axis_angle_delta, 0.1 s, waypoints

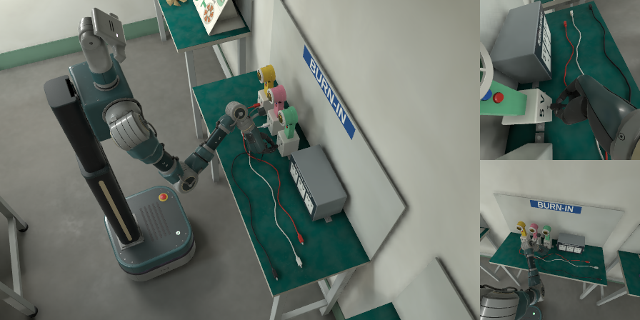R 571 -200 855, 71 -3 -70, -37 -87 -33, 1, tips 12 35 124, 16 58 125, 6 45 62, -10 43 56, -22 41 51. Base. Camera 21 -1095 2396, 22 49 -84, 91 -42 0

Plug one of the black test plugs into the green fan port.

position: 0.7 0.1 0.0; rotation: 0.18 0.45 -0.88 1.1; gripper: 0.0; thumb: 0.5 1.4 -0.5; index: 0.3 -1.5 -0.5; middle: 0.0 0.0 0.0; ring: 0.0 0.0 0.0; little: 0.0 0.0 0.0
base: 0.0 0.0 0.0
